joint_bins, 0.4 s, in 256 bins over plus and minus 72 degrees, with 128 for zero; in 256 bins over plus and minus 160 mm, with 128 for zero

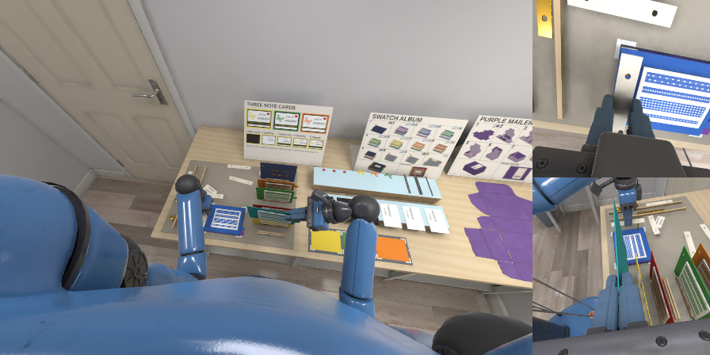R joints -4 -8 129 58 -105 114, 352 -11 252, -2 82 -57, 100 6 6, 5. L joints 22 -6 111 0 -105 -18, 373 335 70, 0 0 -100, 7 -100 0, 21. Torso joints 748. Base. Head 11 57. Camera 99 14 860, 53 11 -84, 20 -98 0

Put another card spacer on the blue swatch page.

128 128 128 128 128 128 1 128 128 126 128 130 128 0 128 128 128 128 128 128
